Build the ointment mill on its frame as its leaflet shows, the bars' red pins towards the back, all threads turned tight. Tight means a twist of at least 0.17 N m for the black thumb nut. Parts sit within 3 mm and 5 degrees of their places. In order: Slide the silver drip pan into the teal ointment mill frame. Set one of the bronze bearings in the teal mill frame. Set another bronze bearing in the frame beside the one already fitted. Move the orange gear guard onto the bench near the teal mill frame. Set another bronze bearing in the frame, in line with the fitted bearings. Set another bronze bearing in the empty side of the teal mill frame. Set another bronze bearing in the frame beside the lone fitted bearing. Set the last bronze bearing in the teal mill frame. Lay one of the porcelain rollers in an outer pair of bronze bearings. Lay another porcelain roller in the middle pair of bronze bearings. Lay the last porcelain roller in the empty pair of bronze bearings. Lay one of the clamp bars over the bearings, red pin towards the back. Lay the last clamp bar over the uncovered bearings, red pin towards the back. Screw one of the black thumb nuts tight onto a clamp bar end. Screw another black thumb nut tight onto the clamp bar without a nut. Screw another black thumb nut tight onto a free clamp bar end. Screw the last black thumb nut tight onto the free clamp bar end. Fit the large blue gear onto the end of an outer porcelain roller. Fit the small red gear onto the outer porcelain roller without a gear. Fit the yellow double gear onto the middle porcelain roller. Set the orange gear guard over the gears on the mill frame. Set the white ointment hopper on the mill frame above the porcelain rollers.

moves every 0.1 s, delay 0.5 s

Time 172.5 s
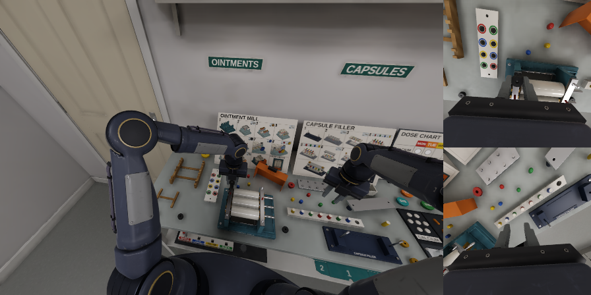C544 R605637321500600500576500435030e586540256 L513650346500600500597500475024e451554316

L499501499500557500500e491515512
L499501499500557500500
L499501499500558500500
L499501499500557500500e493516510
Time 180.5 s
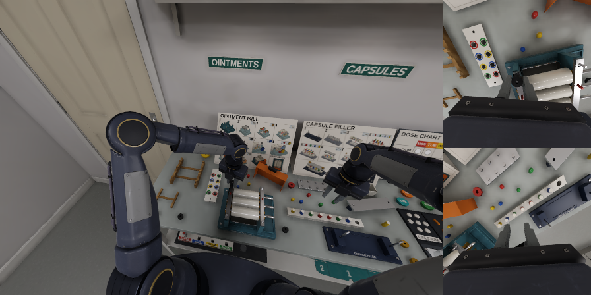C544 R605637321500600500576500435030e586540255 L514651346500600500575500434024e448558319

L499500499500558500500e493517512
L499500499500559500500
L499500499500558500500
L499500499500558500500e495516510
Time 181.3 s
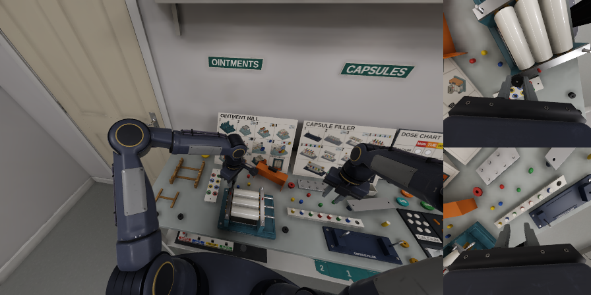C544 R605637321500600500576500435030e586540255 L514651346500600500420500440024e441569327

L499500499500557500500
L499500499500555500510e498517508
L499500499500533500507
L499500499500512500500
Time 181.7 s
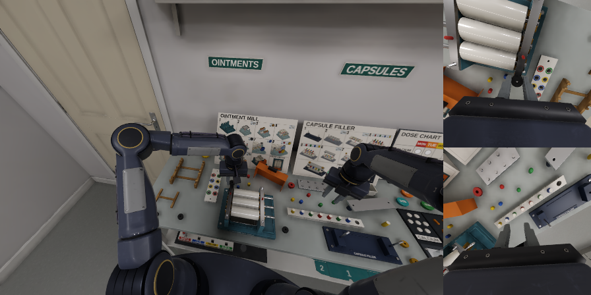C544 R605637321500600500576500435030e586540255 L514651346500600500401500513024e439574330

L499500499500502500500
hold
hold
hold
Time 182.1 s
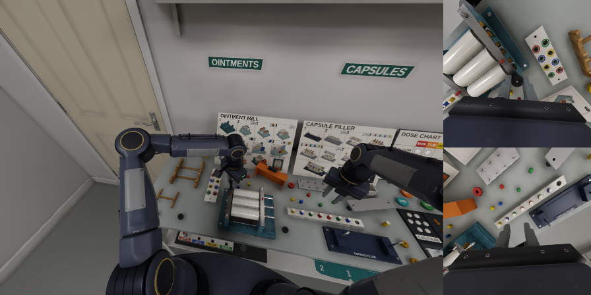C544 R605637321500600500576500435030e586540255 L514651346500600500444500583024e437581333

hold
L499500499500475500500
L499500499500451500500
L500499499501443500500e504486494
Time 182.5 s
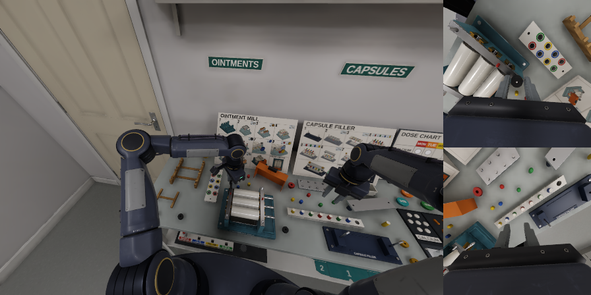C544 R605637321500600500576500435030e586540255 L514651346500600500454500589031e437582334

L500499499500442500500
L500499499500442500500
L499499499500442500500e506486492
L499499499500443500500
L499499499500443500500
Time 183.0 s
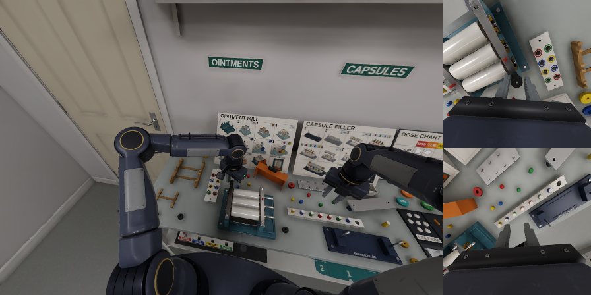C544 R605637321500600500576500435030e586540255 L514651346500600500413500548031e438578332

L500499499501442500500e507487493
L500499499500441500500
L499499499500442500500
L499499499500442500500
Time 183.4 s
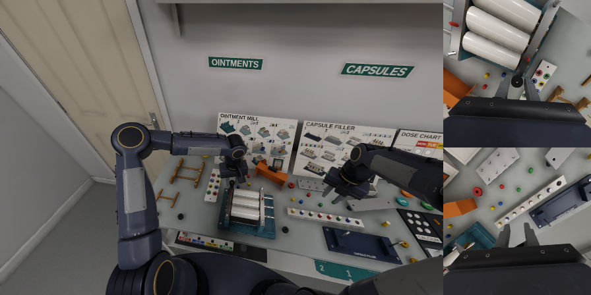C544 R605637321500600500576500435030e586540255 L514651346500600500403500474031e440572329

L499499499500442500500e508489492
L499499499500441500500
L500499499500441500500
L500500499500442500500
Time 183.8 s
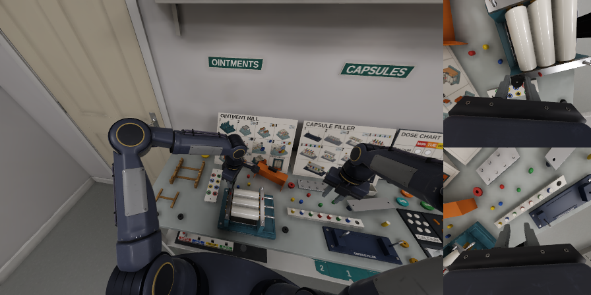C544 R605637321500600500576500435030e586540255 L514651346500600500469500405031e444565324

L499500499500443500500e509491492
L499499499500443500500
L499499499500442500500
L500499499501442500500
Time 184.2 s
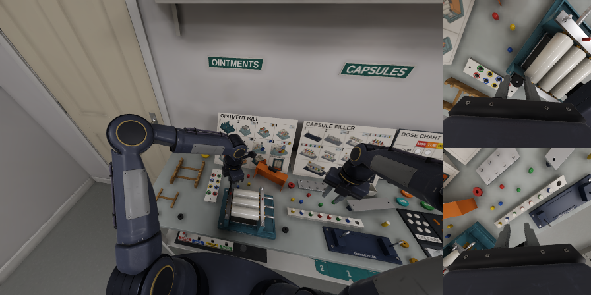C544 R605637321500600500576500435030e586540255 L514651346500600500545500410031e446561321

L499499499500442500500e510493492
L499499499500443500500
L499500500500442500500
L499499499500441500500
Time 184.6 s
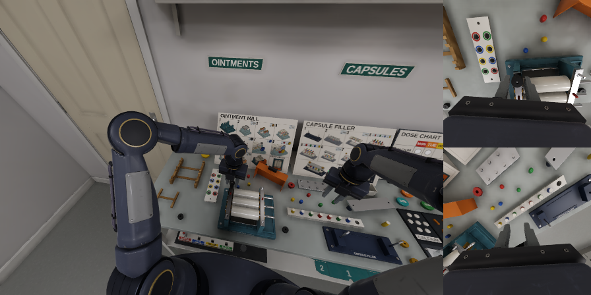C544 R605637321500600500576500435030e586540255 L514651346500600500597500477031e451556317

L499499499501442500500
L499499499501442500500e511495491
L500500499500442500500
L499500499500447500469
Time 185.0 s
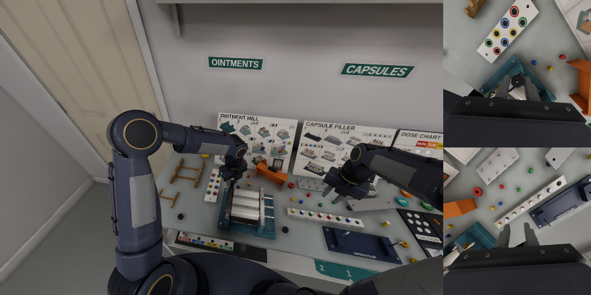C544 R605637321500600500576500435030e586540255 L514651346500600500572500569031e457551311

L499499499500467500500
L499499499500488500500
hold
hold
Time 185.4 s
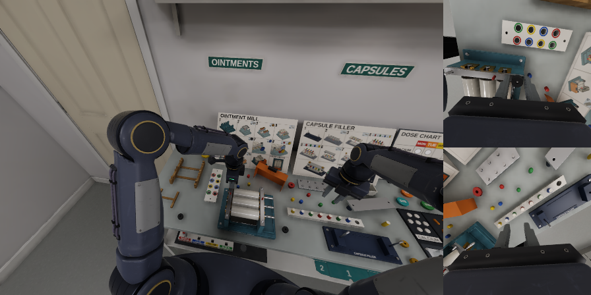C544 R605637321500600500576500435030e586540256 L514651346500600500503500600031e461548308

hold
hold
hold
L499500499500525500500
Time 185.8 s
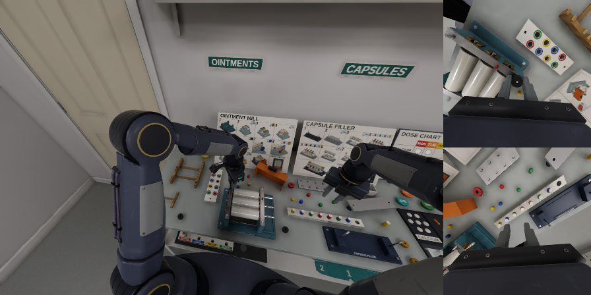C544 R605637321500600500576500435030e586540255 L514651346500600500463500593023e465547305

L499500499500549500500
L499500499500558500500e486507513
L499500499500559500500
L499500499500557500500
L499500499500558500500
L499500499500559500500
L499500499500559500500e487511513
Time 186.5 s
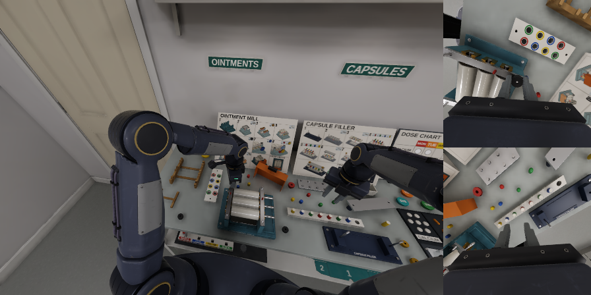C544 R605637321500600500576500435030e586540255 L514651346500600500510500599023e461549308

L499500499499557500500
L499500499499558500500
L499500499500559500500
L499500499500558500500
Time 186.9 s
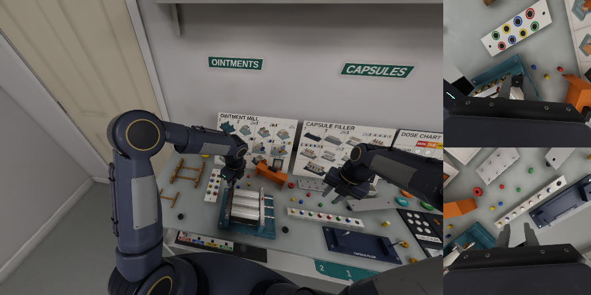C544 R605637321500600500576500435030e586540256 L514651346500600500583500555023e456552312

L499500499500558500500e489513512
L499500499500558500500
L499500499500557500500
L499500499500557500500
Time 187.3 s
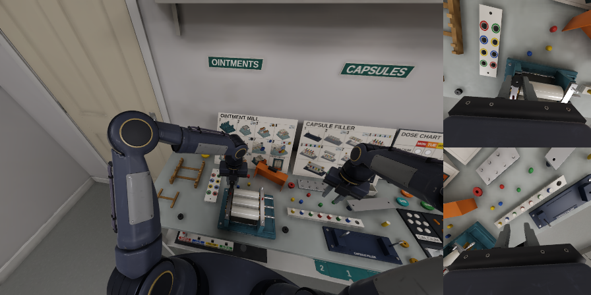C544 R605637321500600500576500435030e586540255 L514651346500600500598500482023e452555316

L499500499500558500500e492516512
L499500499500557500500
L499500499500558500500
L499500499500558500500
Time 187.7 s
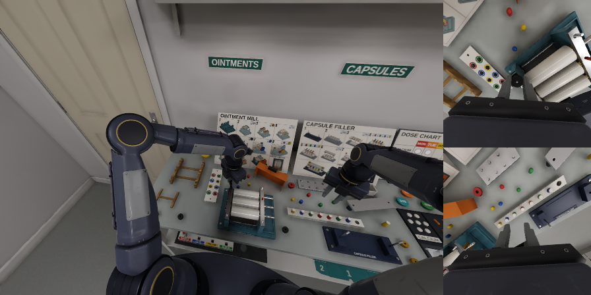C544 R605637321500600500576500435030e586540255 L514651346500600500538500408023e446561321

L499500499500559500500e494517511
L499500499500558500500
L499500499500558500500
L499500499500558500500e495517509
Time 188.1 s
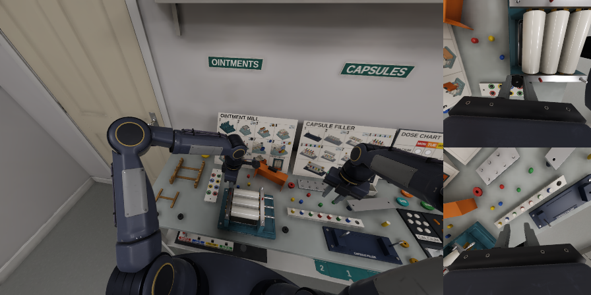C544 R605637321500600500576500435030e586540255 L514651346500600500454500411023e442567325

L499500499500558500500
L499500499500557500500
L499500499500559500500e498518509
L499500499500555500510
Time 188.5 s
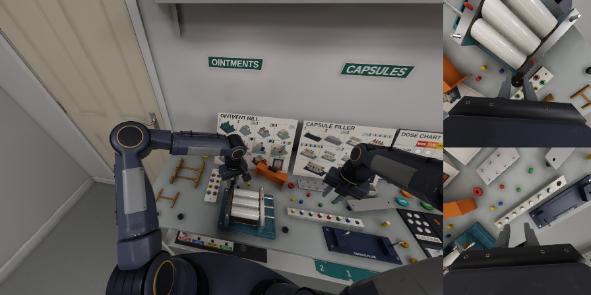C544 R605637321500600500576500435030e586540255 L514651346500600500405500470023e440572328

L499500499500533500508
hold
hold
L499500499500500500500
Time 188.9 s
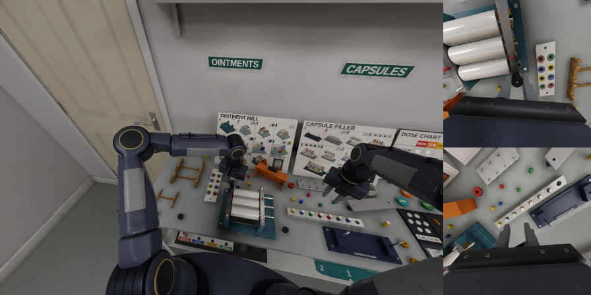C544 R605637321500600500576500435030e586540255 L514651346500600500423500563023e437580333

hold
hold
hold
L500499499500476500500
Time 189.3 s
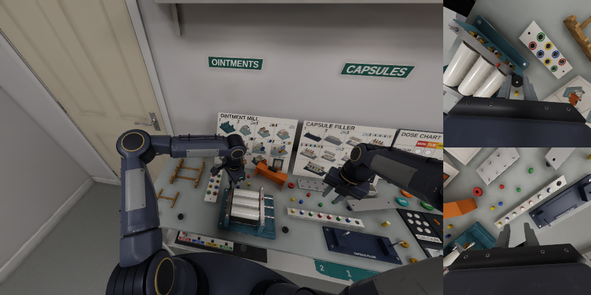C544 R605637321500600500576500435030e586540255 L514651346500600500454500589023e437582334

L499499499500453500500e502489495
L499499499501445500500
L499500499500443500500e505487494
L500499499500444500500
L500499499500444500500
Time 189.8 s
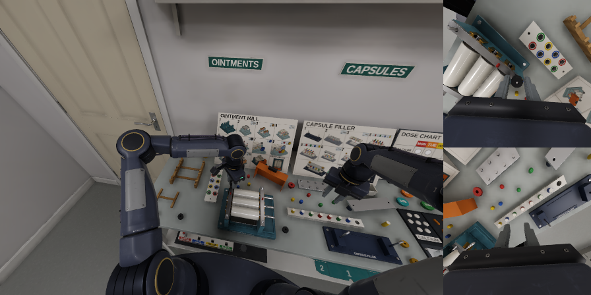C544 R605637321500600500576500435030e586540255 L514651346500600500449500586031e437582334

L499499499500443500500e506487493
L499499499500444500500
L499499499500444500500
L499499499500444500500e507488493
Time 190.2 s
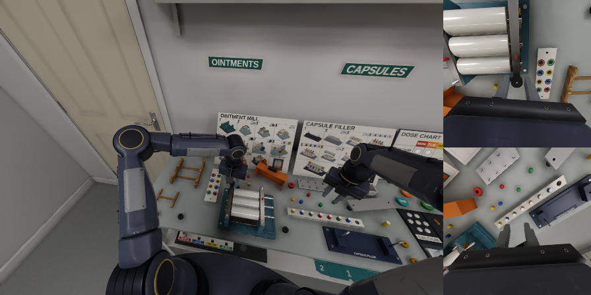C544 R605637321500600500576500435030e586540255 L514651346500600500402500521031e438576331

L500500499500443500500
L500500499500443500500
L499499499500443501500
L499499499500444500500e508489492
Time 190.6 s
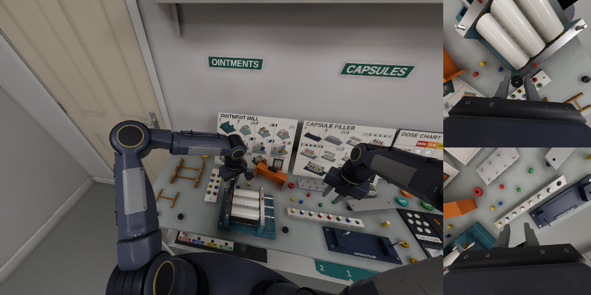C544 R605637321500600500576500435030e586540255 L514651346500600500420500440031e441570327

L500499499501445500500
L499499499500443500500
L500499499500444500500e508491492
L499499500500444500500
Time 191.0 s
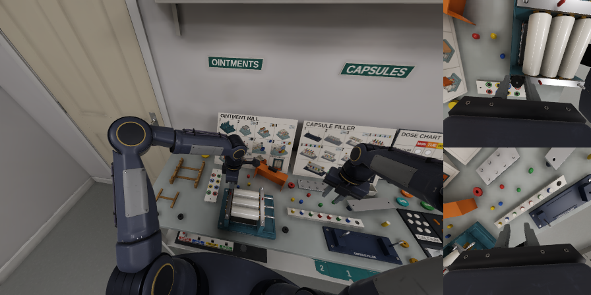C544 R605637321500600500576500435030e586540255 L514652346500600500506500400031e446562322

L499499499500444500500
L499499499500445500500
L499499499501444500500
L499500499500443500500e510493492
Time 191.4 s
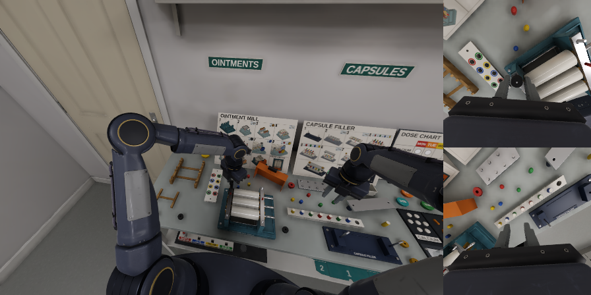C544 R605637321500600500576500435030e586540256 L514652346500600500572500430031e448559319

L500500499500444500500
L499499499500447500469
L499499499501468500500
hold
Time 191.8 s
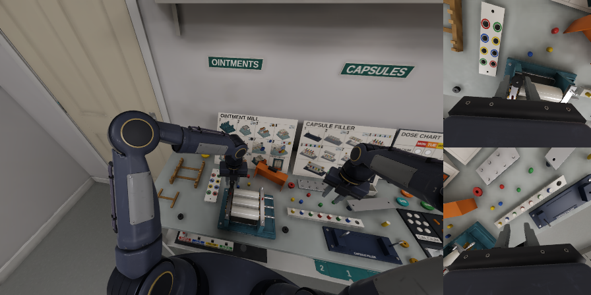C544 R605637321500600500576500435030e586540255 L514651346500600500600500509031e453554315

L500499499500499500500
L499499499
hold
hold
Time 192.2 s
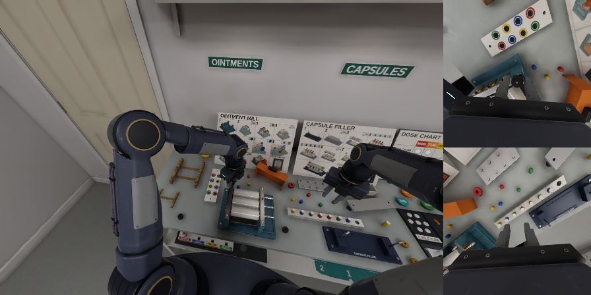C544 R605637321500600500576500435030e586540256 L513651346500600500562500579031e458550310

hold
L499499499500523500500
L499499499500546500500e488508511
L499499499500555500500
L499499499499555500500
L499499499499554500500
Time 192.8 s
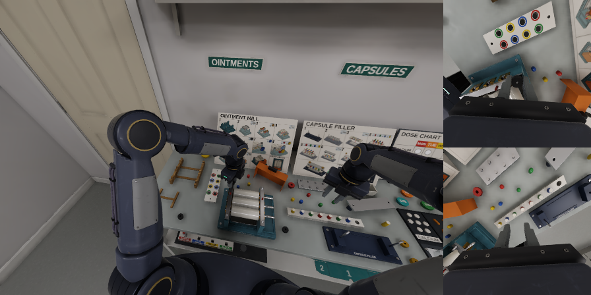C544 R605637321500600500576500435030e586540255 L514651346500600500561500579023e458550310

L499499499500554500500
L499499499500554500500e489511511
L499499499500555500500
L499499499500554500500
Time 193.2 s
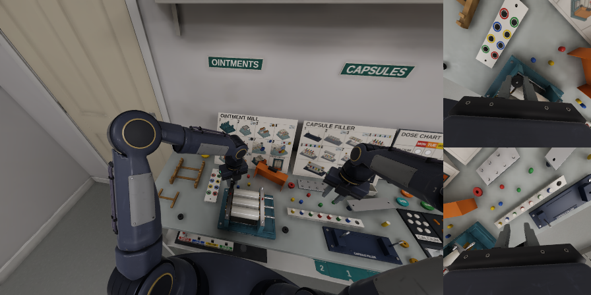C544 R605637321500600500576500435030e586540255 L514652346500600500597500525023e454553314

L499499499500555500500
L499500499500556500500e491514511
L499500499500554500500
L499500499500555500500
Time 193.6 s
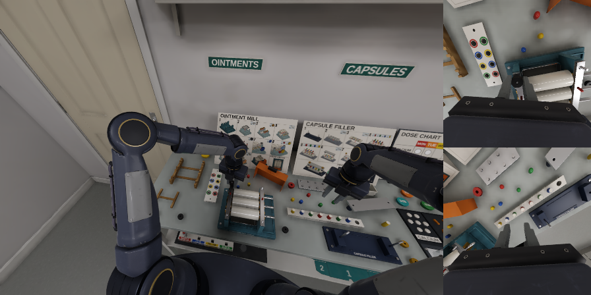C544 R605637321500600500576500435030e586540255 L514652346500600500578500438023e449558319

L499500499500554500500
L499500499500555500500e492516511
L499500499500554500500
L499500499500555501500
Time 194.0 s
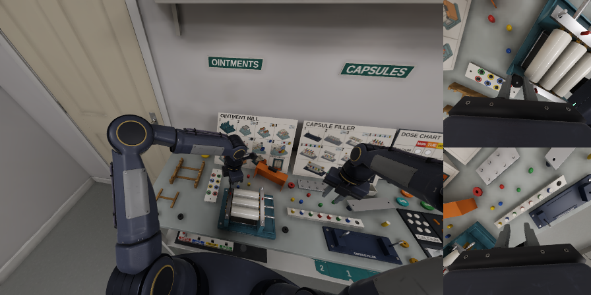C544 R605637321500600500576500435030e586540255 L514652346500600500506500400023e445563323

L499500499500555501500
L499500499500546500500e495514508
L499500499500537500500
L499500499500526500500
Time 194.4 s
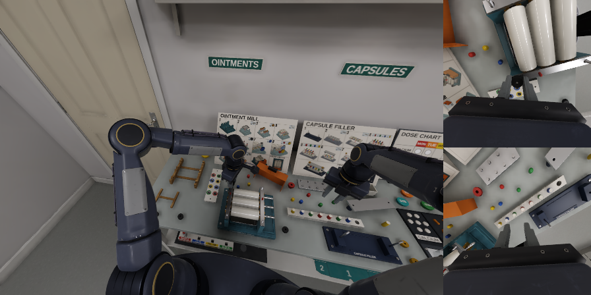C544 R605637321500600500576500435030e586540255 L514652346500600500439500421023e442567326

L499500499500516500500
L499500499500513500500
L499500499500512500500
L499500498500512500500
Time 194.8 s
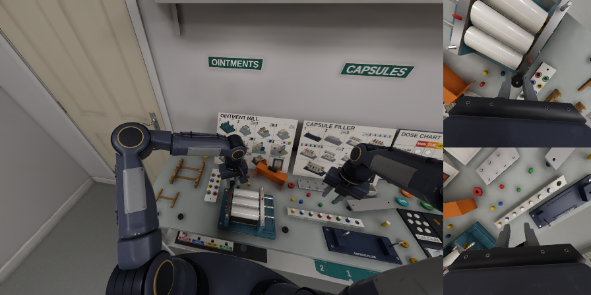C544 R605637321500600500576500435030e586540255 L514652346500600500401500488024e439574330

L499499498500510500500
L499499499500506500500
hold
hold
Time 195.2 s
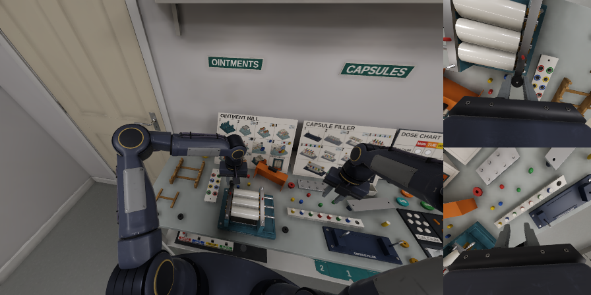C544 R605637321500600500576500435030e586540255 L514652346500600500400500507024e439575330

L499499499500514500500e499507504
L499499499500528500500
L499500499500534500500
L499500499500535500500
